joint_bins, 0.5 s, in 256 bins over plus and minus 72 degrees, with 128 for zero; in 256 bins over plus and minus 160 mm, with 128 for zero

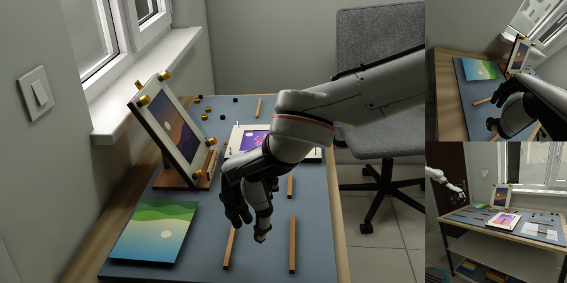R joints 6 0 111 -51 58 53, 586 -141 117, -1 1 -100, 57 -82 -2, 37, tips 22 38 177, 34 95 178, 9 96 178, -14 57 94, -30 56 85. Torso joints 327. Base. Camera 552 486 632, 12 -88 -47, -99 -8 -10

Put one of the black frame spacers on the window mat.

128 128 128 128 128 128 68 128 128 128 128 128 128 128 128 128 128 128 128 128 128 128 128 125 104 128
